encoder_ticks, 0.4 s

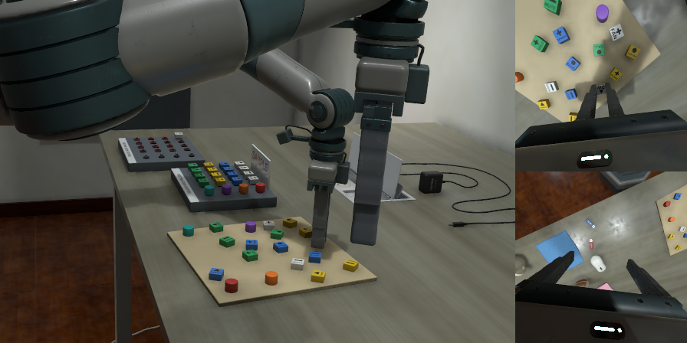R joints 104 44 -87 81 -82 103 -126, 673 -342 283, 0 0 -100, 29 96 0, 128. L joints 94 23 -114 72 101 -70 30, 724 167 22, 0 0 -100, 29 96 0, 21. Torso joints 616. Base. Camera 491 -1001 534, 9 95 -31, 100 -7 5
3227,2553,1057,2968,1112,3225,617,128,3113,2304,751,2864,3192,1256,2384,21,616,0,0,2048

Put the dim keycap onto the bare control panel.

3227,2553,1057,2968,1112,3226,618,128,3158,2342,765,2913,3202,1219,2407,0,616,0,0,2048
